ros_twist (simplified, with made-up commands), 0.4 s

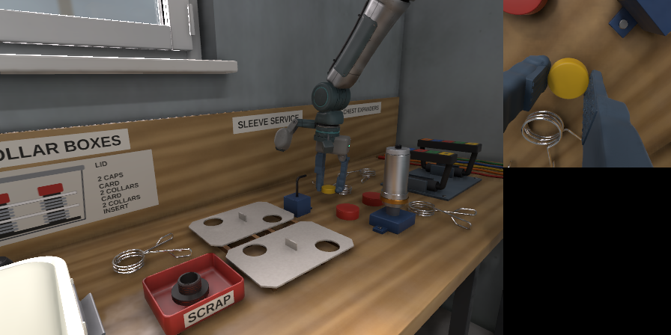R 647 -212 828, 7 1 -100, 99 10 7, 38. Camera 360 553 1099, 55 -80 -25, -83 -56 -4

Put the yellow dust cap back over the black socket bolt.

twist: {linear: {x: -0.038, y: 0.016, z: 0.212}, angular: {x: 0.00, y: 0.00, z: 0.00}}
gripper: {position: 0.000}
